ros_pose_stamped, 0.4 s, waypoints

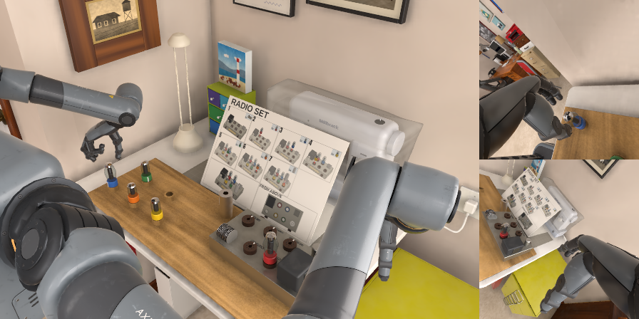R 438 -499 331, 0 0 -100, 96 29 0, 96, tips 17 -13 122, 29 106 123, 6 107 125, -18 107 121. L 543 358 143, 0 -1 -100, 54 -84 0, 54, tips 17 -11 123, 27 -82 125, 6 -82 125, -13 -40 67. Camera -138 -598 874, 68 47 -56, 56 -83 -1
right_pose: {position: {x: 0.4375, y: -0.4990, z: 0.3305}, orientation: {x: 0.595, y: 0.804, z: 0.001, w: 0.001}}
right_gripper: {position: 0.0960}
right_thumb: {thumb_x: 0.0168, thumb_y: -0.0127, thumb_z: 0.1219}
right_index: {index_x: 0.0291, index_y: 0.1060, index_z: 0.1235}
right_middle: {middle_x: 0.0056, middle_y: 0.1070, middle_z: 0.1246}
right_ring: {ring_x: -0.0180, ring_y: 0.1068, ring_z: 0.1211}
left_pose: {position: {x: 0.5433, y: 0.3576, z: 0.1426}, orientation: {x: 0.960, y: 0.279, z: -0.002, w: 0.003}}
left_gripper: {position: 0.0541}
left_thumb: {thumb_x: 0.0172, thumb_y: -0.0111, thumb_z: 0.1232}
left_index: {index_x: 0.0267, index_y: -0.0817, index_z: 0.1246}
left_middle: {middle_x: 0.0056, middle_y: -0.0816, middle_z: 0.1250}
left_ring: {ring_x: -0.0131, ring_y: -0.0405, ring_z: 0.0667}

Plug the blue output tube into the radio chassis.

right_pose: {position: {x: 0.4374, y: -0.4993, z: 0.3303}, orientation: {x: 0.595, y: 0.804, z: 0.001, w: 0.000}}
left_pose: {position: {x: 0.5438, y: 0.3574, z: 0.1372}, orientation: {x: 0.960, y: 0.281, z: 0.001, w: 0.000}}
left_thumb: {thumb_x: 0.0172, thumb_y: -0.0105, thumb_z: 0.1228}
left_index: {index_x: 0.0264, index_y: -0.0813, index_z: 0.1245}
left_middle: {middle_x: 0.0056, middle_y: -0.0817, middle_z: 0.1250}
left_ring: {ring_x: -0.0132, ring_y: -0.0406, ring_z: 0.0662}
